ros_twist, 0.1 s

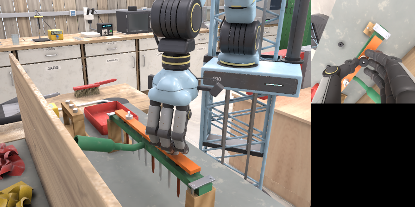R 664 -50 179, 0 0 -100, 100 -6 0, 22, tips 0 -22 175, 30 13 176, 0 23 179, -30 13 176. Camera 1210 144 495, -85 -38 -36, -40 92 -1

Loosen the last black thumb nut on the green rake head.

twist: {linear: {x: -0.004, y: 0.005, z: 0.002}, angular: {x: 0.01, y: 0.03, z: 1.79}}
gripper: {position: 0.007}
thumb: {thumb_x: 0.000, thumb_y: 0.000, thumb_z: 0.000}
index: {index_x: 0.000, index_y: 0.000, index_z: 0.000}
middle: {middle_x: 0.000, middle_y: 0.000, middle_z: 0.000}
ring: {ring_x: 0.000, ring_y: 0.000, ring_z: 0.000}
